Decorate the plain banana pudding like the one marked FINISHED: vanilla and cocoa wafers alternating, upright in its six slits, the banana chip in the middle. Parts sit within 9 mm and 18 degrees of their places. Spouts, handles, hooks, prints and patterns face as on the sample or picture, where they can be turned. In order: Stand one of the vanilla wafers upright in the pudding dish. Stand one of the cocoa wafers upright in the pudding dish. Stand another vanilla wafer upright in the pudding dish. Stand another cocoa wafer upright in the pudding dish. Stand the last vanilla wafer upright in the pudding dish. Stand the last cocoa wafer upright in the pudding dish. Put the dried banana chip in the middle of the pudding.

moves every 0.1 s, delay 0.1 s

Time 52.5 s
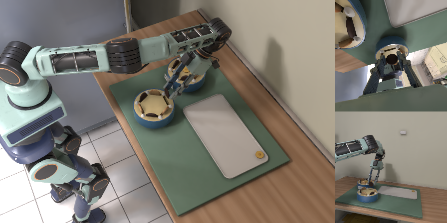C555 R510765462446581476540500408040e474690433

R500504500
hold
hold
hold
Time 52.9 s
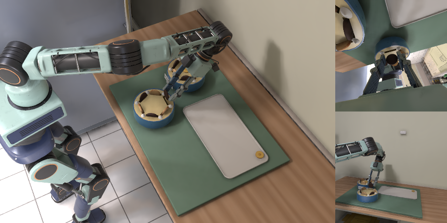C555 R510767462445580476540500408040e475693434

hold
R499503500500499501500
R499506500
R499509500500500501500
R500510500
R500508500
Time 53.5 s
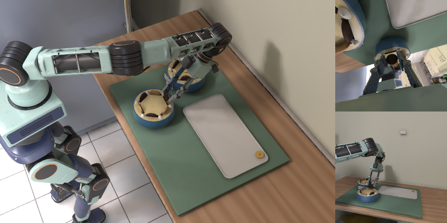C555 R510769462444579475541500409040e476695435

R500504500500500500504
hold
hold
hold
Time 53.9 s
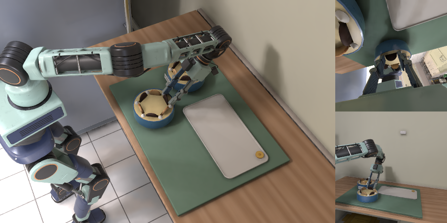C555 R510771462444579475541500409044e476696435

hold
hold
hold
R502495500500500499500
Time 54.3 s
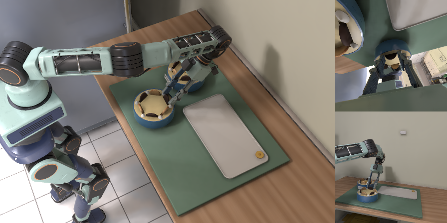C555 R510771462444579475541500409044e476696435

R507489499500500497500
R516484493497500488500
R526481486495501478500
R534482479495503472500e483457479
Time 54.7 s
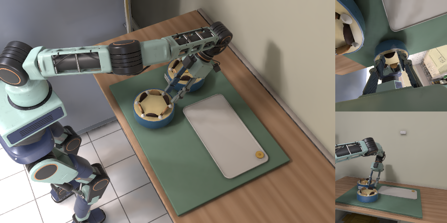C555 R513767461450583474541496409044e475691434

R538487475496504472495
R543492471498505473500
R544495470500505475500
R546498468501505477500
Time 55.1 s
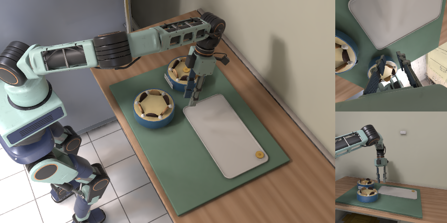C555 R530761451486594470529475408039e468676424

R547501467501505477500
R547505466503505478500
R545506467504505479500e493501481
R546508467505505479500e494504481
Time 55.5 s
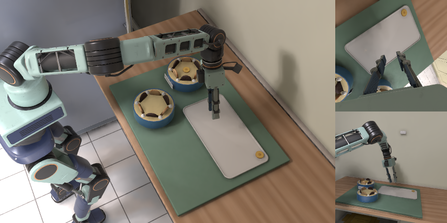C555 R550761436515595472512470405039e464674415

R546511467507505479500e495508479
R543514467508504478500e494511476
R541516468509504477500
R537519471511503476500
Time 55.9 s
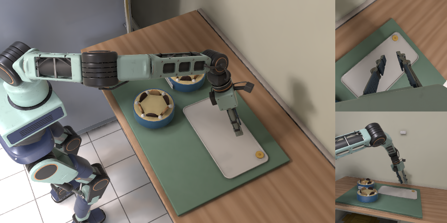C555 R569765422542588478496478403039e461677407

R533521475512502476500
R525523482510501482500
R518523488508500488500
R511517494504500493500
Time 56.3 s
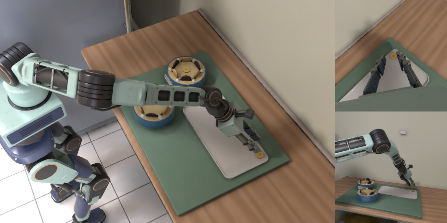C555 R583773411567573489488496401039e459685397

R505510496
hold
hold
R500501500
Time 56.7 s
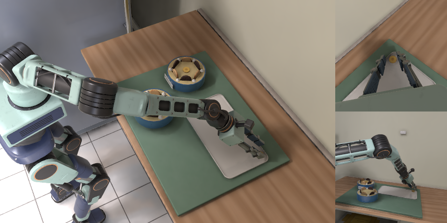C555 R586778409572569492488500401039e460690396

hold
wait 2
R502503499
R504506499
R504510500
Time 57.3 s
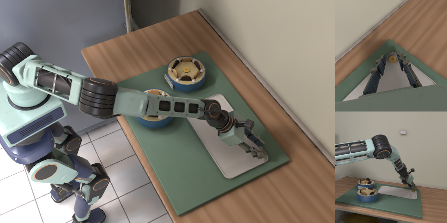C555 R587779409571569492488500401039e461692396

R503512500
R502509500
R501505500
hold
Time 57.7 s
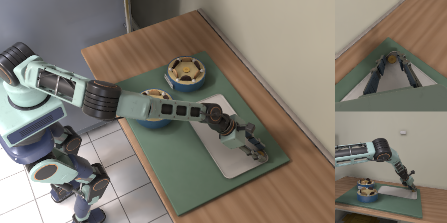C555 R588783409571570492488500401039e462694397

hold
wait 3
R500500500500500500489
hold
hold
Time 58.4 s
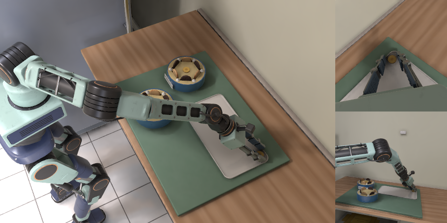C555 R588783409572569492488500401037e462695397

hold
hold
hold
R498495501
R494488502500498500500
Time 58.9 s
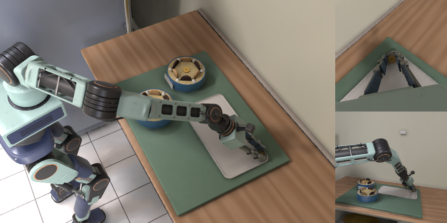C555 R588783409571569492488500401029e462694397

R482478507500492498500
R467473514501485496500
R456474518502482496500
R450478522502482497500
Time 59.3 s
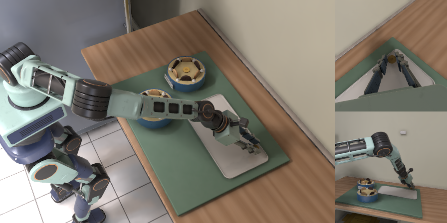C555 R581775412574567500500500400029e455686390

R448482524501483497500
R446483526500484498500
R446486525500485499500
R446488527500485499500
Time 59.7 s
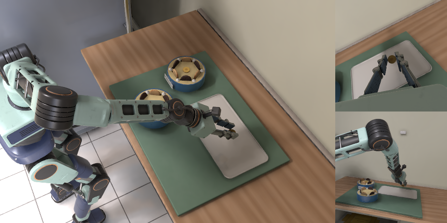C555 R558766422575563519524500403029e436677378

R445490526500486500500
R445491526500486500500
R446492527500486501500
R446494527499486501500
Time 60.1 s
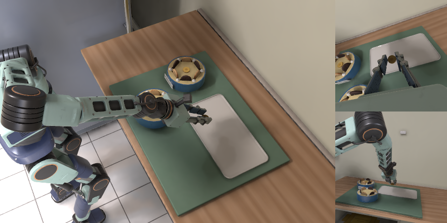C555 R535761433571563533543499410029e421671372

R444496527498484502500
R446498526499483503500
R448503525498482504500
R451507524498480504500
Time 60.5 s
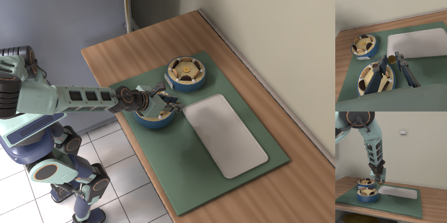C555 R511759444560565546562498422029e410659376

R461513519498483504500
R473517514499488504500
R486514507499493502500
R494508503500497501500
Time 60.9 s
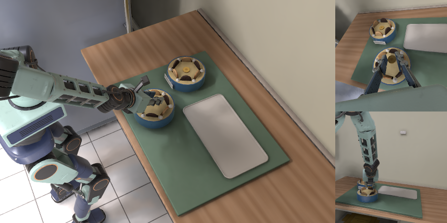C555 R494764453545569557578500438029e410652382

R499504501
hold
hold
hold
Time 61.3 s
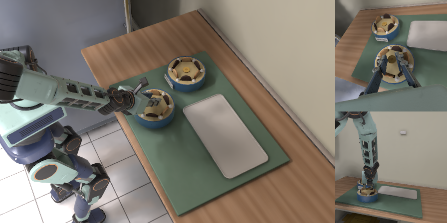C555 R493766453543569558580500440029e412654381

hold
R500502500499500500500
R500504500499500501500
R500507500499500501500
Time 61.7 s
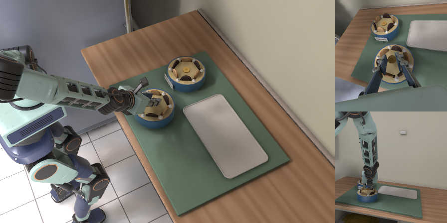C555 R493767453543570557580500440029e412653381

R500510500
R500510500
R500507500
R500504500
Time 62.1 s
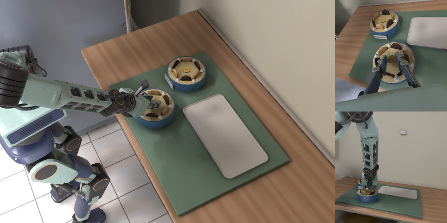C555 R493771454542571557580500440029e414656380

R500502500
hold
R500501500500500500504
hold
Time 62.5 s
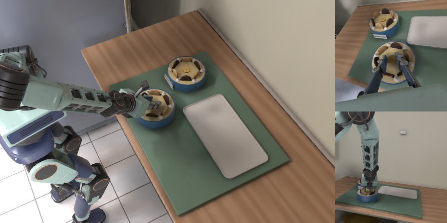C555 R493771454542571557580500440029e415658379

hold
hold
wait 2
R500494499
R498485497
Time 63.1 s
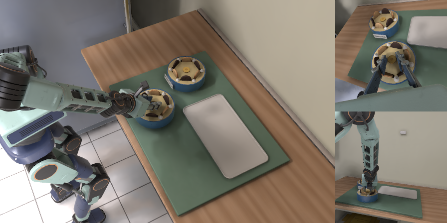C555 R493771453542571557580500440033e414657379

R495469493
R493454489
R491445487
R490443487500500500537
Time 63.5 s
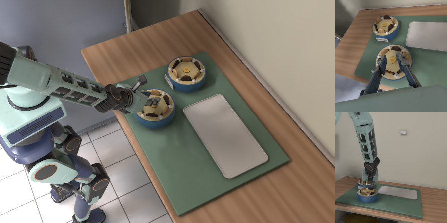C555 R491759450543571556580500440033e406644390

R490448487
R490453488
R493468492
R497484496
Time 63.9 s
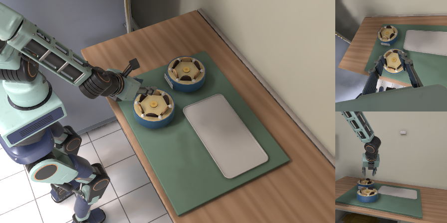C555 R486736445543571556580499440055e392627417

R500493498
R500497499
hold
hold
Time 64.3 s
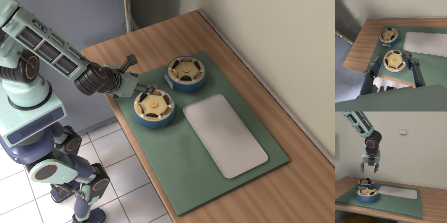C555 R486732444542571556580500440070e391626423

hold
hold
hold
hold
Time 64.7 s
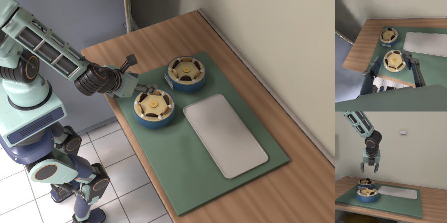C555 R486731444542571556580500440070e391626423

hold
hold
hold
hold
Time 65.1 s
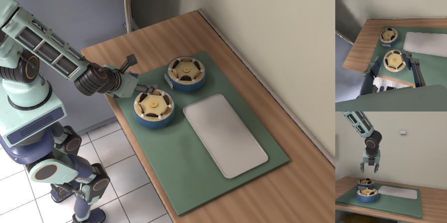C555 R486732444542571556580500440070e391626423

done
